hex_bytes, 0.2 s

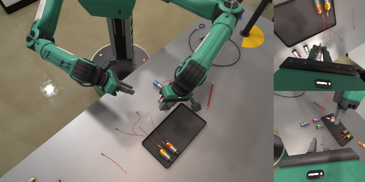R -28 672 400, 77 64 1, 30 -35 -89, 20. L 115 697 332, -31 94 -13, -92 -34 -21, 24. Camera 814, 0 86 51, 100 0 0

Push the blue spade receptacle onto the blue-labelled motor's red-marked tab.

71D8797D37BD70D975D0F95578A8268DB8AC708FFF
